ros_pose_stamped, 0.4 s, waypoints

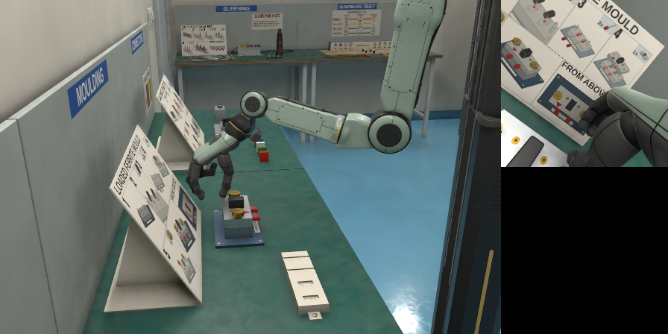R 565 43 81, 0 0 -100, 94 34 0, 38, tips 24 29 148, 31 86 150, 8 86 150, -13 48 80. Base. Camera 177 1168 597, 23 -91 -35, -97 -24 -1
pose: {position: {x: 0.5651, y: 0.0431, z: 0.0812}, orientation: {x: -0.573, y: -0.820, z: 0.000, w: 0.002}}
gripper: {position: 0.0377}
thumb: {thumb_x: 0.0244, thumb_y: 0.0292, thumb_z: 0.1484}
index: {index_x: 0.0305, index_y: 0.0859, index_z: 0.1501}
middle: {middle_x: 0.0077, middle_y: 0.0862, middle_z: 0.1501}
ring: {ring_x: -0.0133, ring_y: 0.0483, ring_z: 0.0796}
base: {forward: 0.0000, left: 0.0000, turn_left: 0.000}

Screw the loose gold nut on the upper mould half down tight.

pose: {position: {x: 0.5331, y: 0.0258, z: 0.0813}, orientation: {x: -0.572, y: -0.820, z: -0.001, w: 0.000}}
gripper: {position: 0.0404}
thumb: {thumb_x: 0.0188, thumb_y: 0.0263, thumb_z: 0.1484}
middle: {middle_x: 0.0077, middle_y: 0.0861, middle_z: 0.1501}
ring: {ring_x: -0.0134, ring_y: 0.0482, ring_z: 0.0790}
base: {forward: 0.0000, left: 0.0000, turn_left: -0.001}
